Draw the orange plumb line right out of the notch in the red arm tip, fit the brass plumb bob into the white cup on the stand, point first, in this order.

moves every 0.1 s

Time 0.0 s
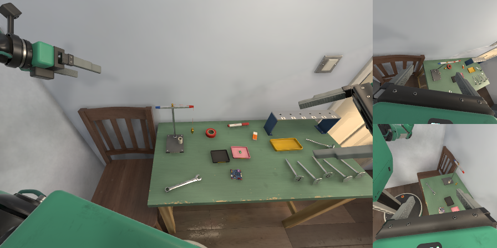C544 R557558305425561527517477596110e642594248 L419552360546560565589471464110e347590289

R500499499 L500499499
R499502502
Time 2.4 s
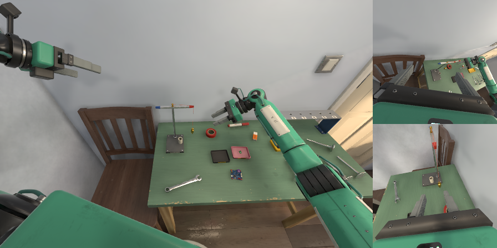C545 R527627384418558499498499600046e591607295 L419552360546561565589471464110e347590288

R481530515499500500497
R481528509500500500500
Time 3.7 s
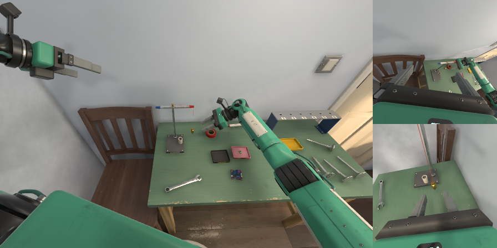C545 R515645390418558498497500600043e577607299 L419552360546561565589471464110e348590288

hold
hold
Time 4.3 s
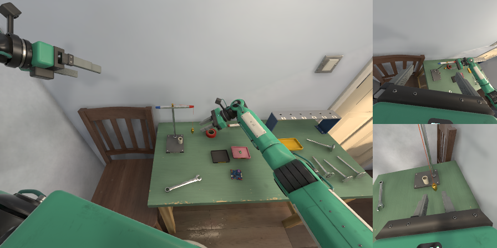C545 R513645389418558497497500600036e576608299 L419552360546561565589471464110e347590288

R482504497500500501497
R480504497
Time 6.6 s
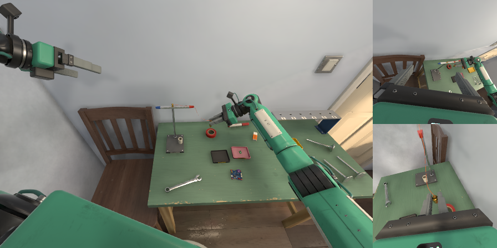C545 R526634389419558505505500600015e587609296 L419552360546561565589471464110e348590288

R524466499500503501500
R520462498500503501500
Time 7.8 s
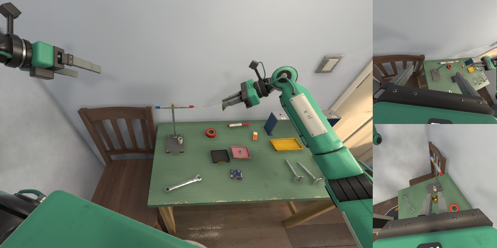C545 R532594374420558517520500598015e607603288 L419552360546561565589471464110e347590288

R497494485500501501500
hold
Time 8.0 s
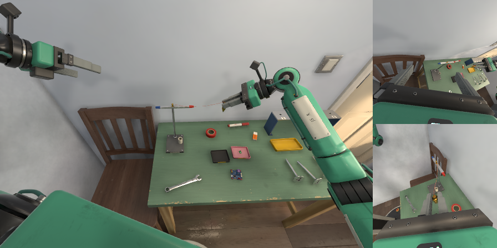C545 R531592370420557518521500598015e608604286 L419552360546561565589471464110e347590288

R500498497
R500499498
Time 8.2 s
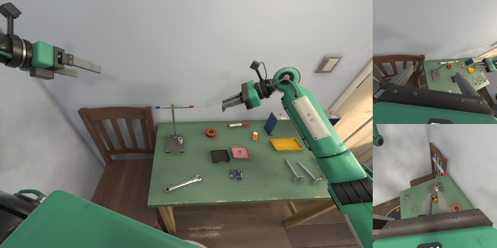C545 R531592370420557517521500598015e608604286 L419552360546561565589471464110e347590288

hold
hold
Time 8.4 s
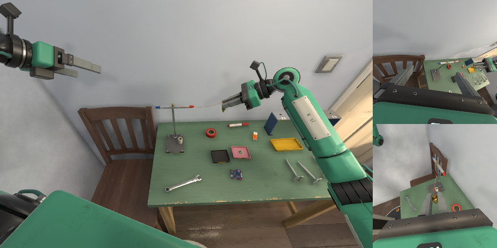C545 R531592370420557517521500598015e608604286 L419552360546561565589471464110e347590288

hold
hold
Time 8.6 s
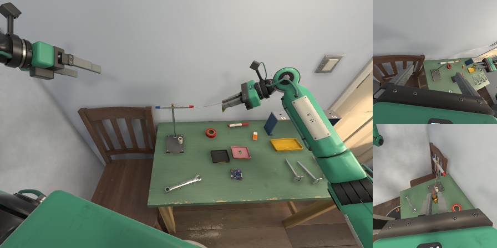C545 R531592370420557517521500598015e608604286 L419552360546561565589471464110e347590288

hold
hold
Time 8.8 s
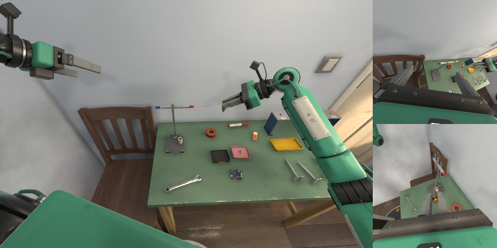C545 R531592370420557517521500598015e608604286 L419552360546561565589471464110e347590288

hold
hold
hold
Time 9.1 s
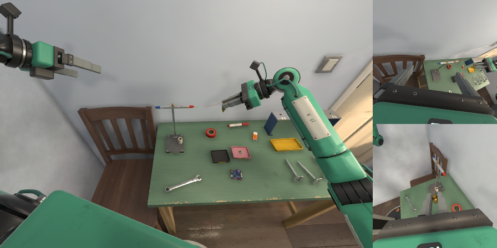C545 R531592370420557517521500598015e608604286 L419552360546561565589471464110e347590288

R498506499500501500500
R495514498500502500500
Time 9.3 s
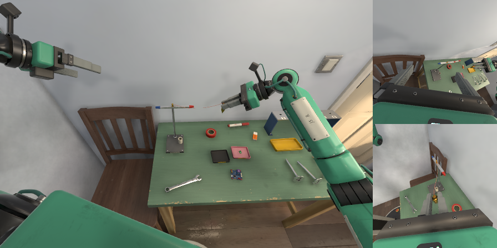C545 R530594370420558518522500598015e608605286 L419552360546561565589471464110e347590288

R492523497500503500500
R489530497500505500500
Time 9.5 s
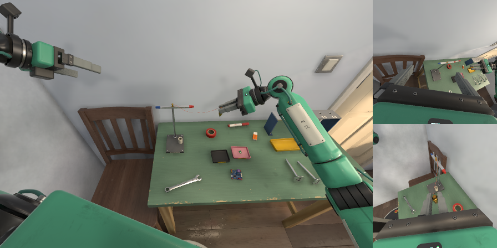C545 R528600370421558520525500597015e608608284 L419552360546561565589471464110e347590288

R485537497500506500500e492524488
R481540498501506500500e488525489
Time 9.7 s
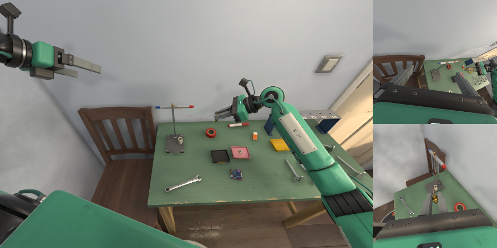C545 R524609369422558524529500596015e606613282 L419552360546561565589471464110e347590288

R476539500501505500500e485523492
R473533502500505500500
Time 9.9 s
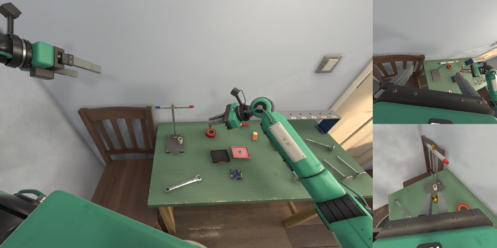C545 R518617370423558527533500595015e603618280 L419552360546561565589471464110e347590288

R468528505500505500500
R464523507500505500500
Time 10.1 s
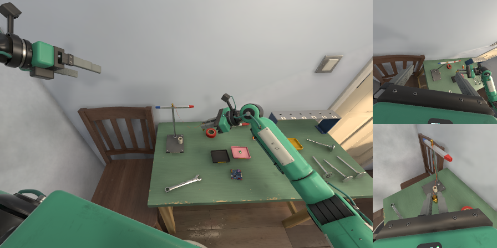C545 R512622371424558529535500594015e599621280 L419552360546561565589471464110e347590288

R462519509500505500500
R461517510501505500500
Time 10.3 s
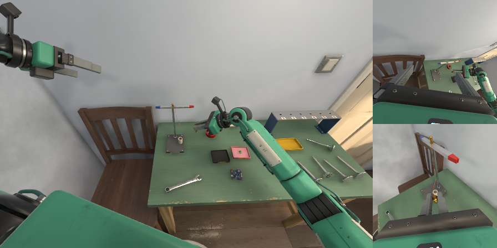C545 R502628374425558532539500592015e594623282 L419552360546561565589471464110e347590288

R461517510501504500500
R465517509500504500500
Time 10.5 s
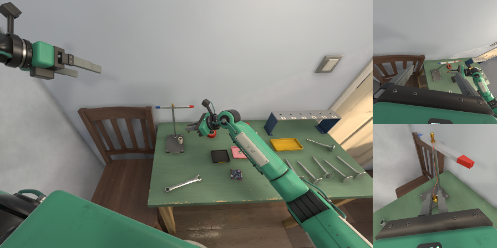C545 R493632376426558534542500591015e587624284 L419552360546561565589471464110e348590288

R474516506500503500500
R482516504e480507501
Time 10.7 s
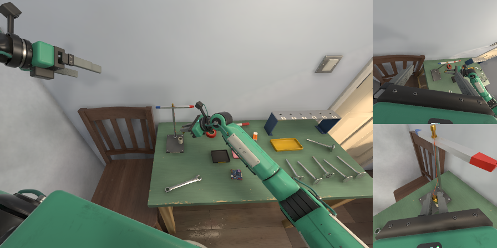C545 R488636378427558536544500590015e582625285 L419552360546561565589471464110e348590288

R489517502501501500500
R492518501
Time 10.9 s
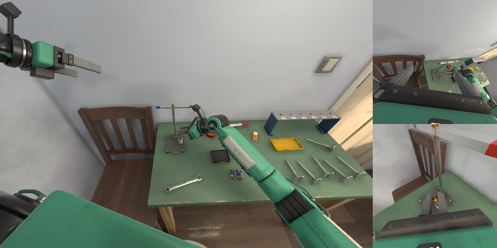C545 R486639378427558536544500590015e579627284 L419552360546561565589471464110e348590288

R495516501500501500500
R497512500
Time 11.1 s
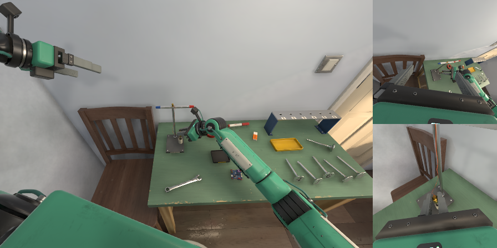C545 R484643379427558537545500589015e577628284 L419552360546561565589471464110e348590288

R499506499
hold
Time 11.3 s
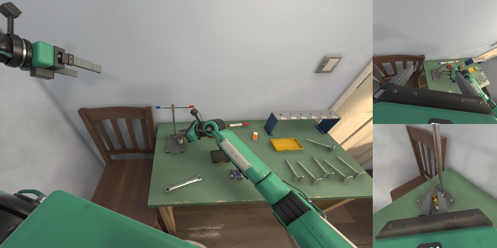C545 R484645379427558537545500589015e577629284 L419552360546561565589471464110e348590288

hold
hold
R501499499
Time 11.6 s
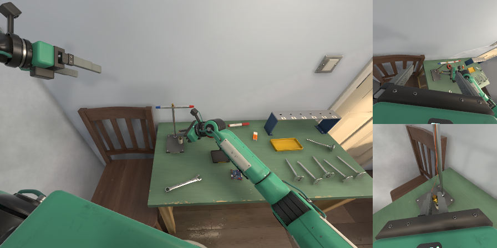C545 R484644379427558537545500589015e577629284 L419552360546561565589471464110e348590288

R501501500
R501503500
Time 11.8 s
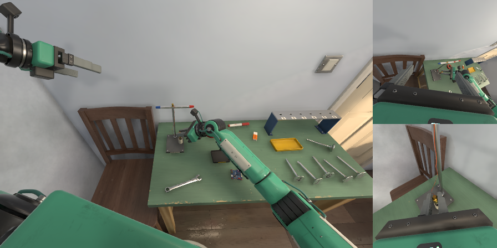C545 R484645379427558537545500589015e577629284 L419552360546561565589471464110e348590288

R501504500
R501504500
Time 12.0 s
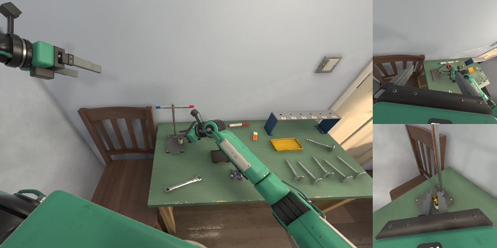C545 R484646379427558537545500589015e577629284 L419552360546561565589471464110e348590288

R501504500
R500504499
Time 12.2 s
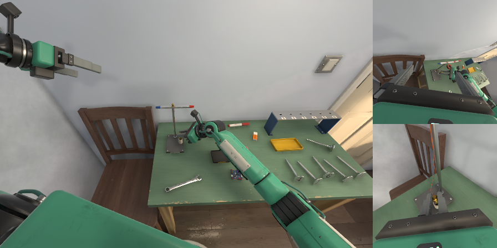C545 R484647380427558537545500589014e576629283 L419552360546561565589471464110e348590288

R500504499
R501504499
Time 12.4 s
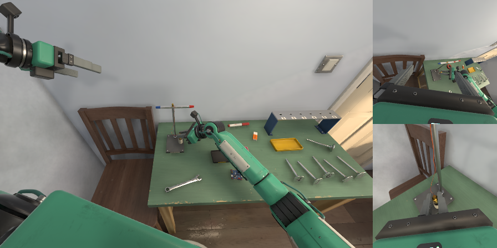C545 R484648380427558537545500589015e576629283 L419552360546561565589471464110e348590288

R501504499
R501504499
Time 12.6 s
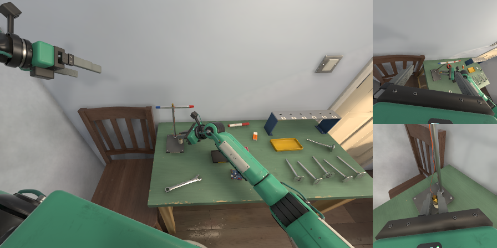C545 R484650380427558537545500589014e576630283 L419552360546561565589471464110e348590288

R500504499
R500505499
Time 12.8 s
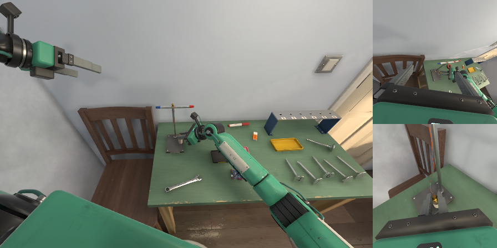C545 R484651380427558537545500589015e576630283 L419552360546561565589471464110e348590288

R501505498
R501504498
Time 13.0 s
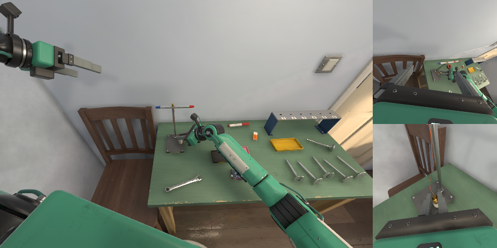C545 R484652380427558537545500589015e576630282 L419552360546561565589471464110e348590288

R501503499
R500503499
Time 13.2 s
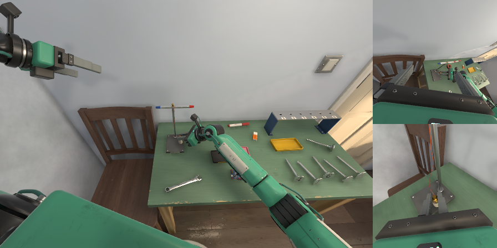C545 R484653380427558537545500589014e575630282 L419552360546561565589471464110e348590288

hold
hold
R501500499500500500519
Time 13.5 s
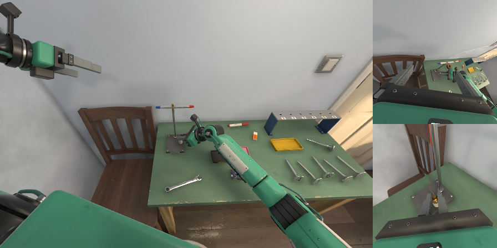C545 R484653380427557537545500589015e575631282 L419552360546561565589471464110e348590289

hold
hold
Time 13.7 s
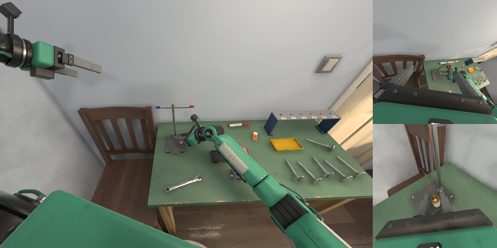C545 R484654380427557537545500589027e575631282 L419552360546561565589471464110e348590289

hold
R501498498
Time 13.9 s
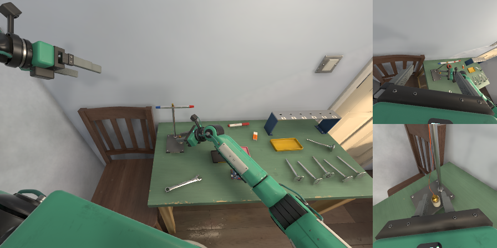C545 R484654380427558537545500589034e575631282 L419552360546561565589471464110e348590288

R506496496
R512493493
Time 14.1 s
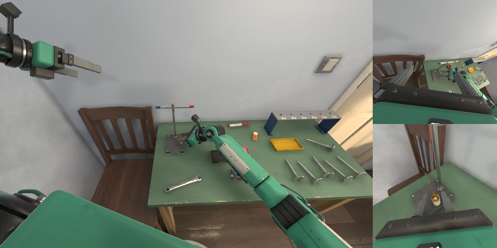C545 R485653379427558537545500589034e576631282 L419552360546561565589471464110e348590288

R518488489
R523485486500500500508
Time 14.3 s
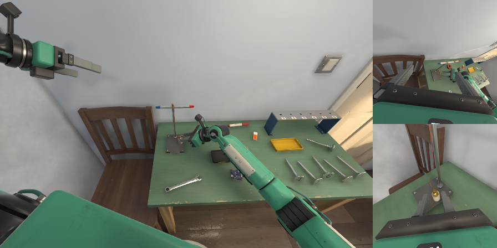C545 R490650376427558537545500589034e580631280 L419552360546561565589471464110e348590288

R527482483
R529479480500500501510
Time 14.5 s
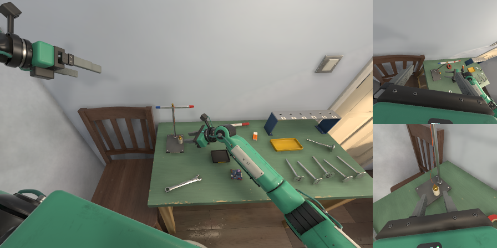C545 R496646372427558537545500589047e586631277 L419552360546561565589471464110e348590288

R528479479
R524482481
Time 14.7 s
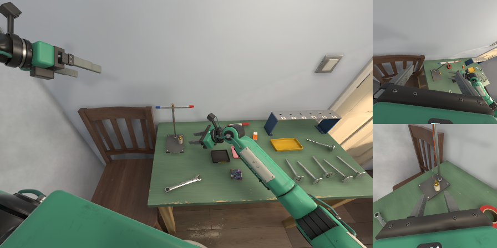C545 R502642368427557537545500589047e592631274 L419552360546561565589471464110e347590289

R518486485
R512490490
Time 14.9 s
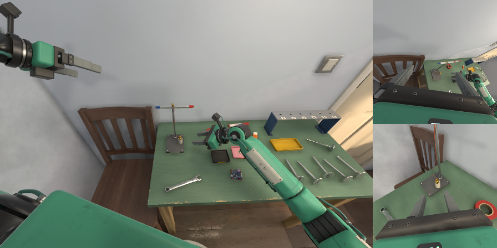C545 R505639366427557537545500589047e597631272 L419552360546561565589471464110e347590289

R506494495
R503498497500499500503
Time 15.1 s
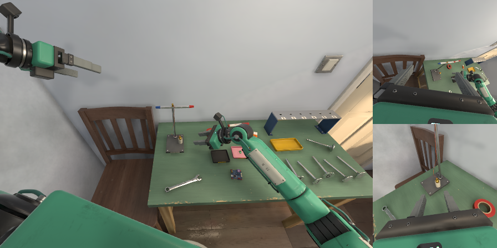C545 R506639365427557537545500589047e598630271 L419552360546561565589471464110e347590289

hold
R500499499500500500500
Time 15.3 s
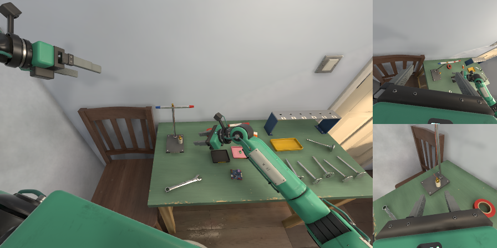C545 R507639365427557537545500590050e598630271 L419552360546561565589471464110e347590289

hold
hold
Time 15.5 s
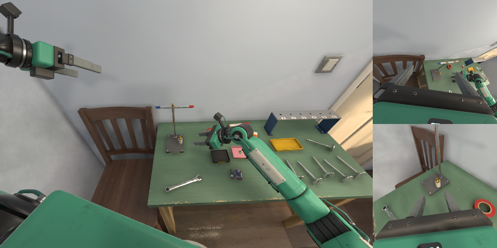C545 R506639365427557537545500589050e598630271 L419552360546561565589471464110e347590289

R501499499
hold
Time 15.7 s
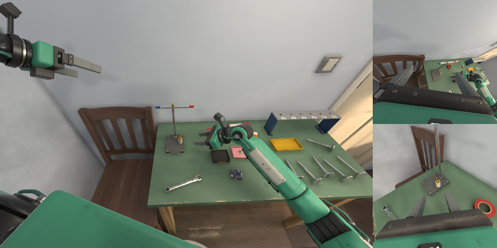C545 R506639365427557537545500589050e598630271 L419552360546561565589471464110e347590289

hold
hold
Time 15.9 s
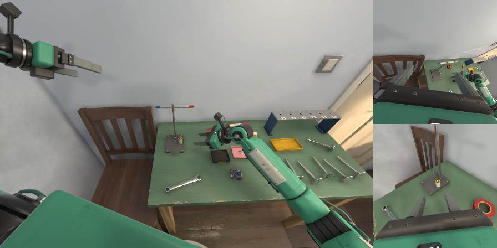C545 R507639365427557537545500589050e598630271 L419552360546561565589471464110e347590289

hold
hold
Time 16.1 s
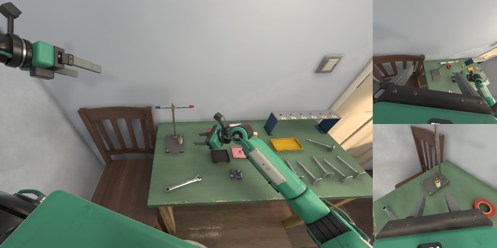C545 R507639365427557537545500589050e598630271 L419552360546561565589471464110e347590289

done
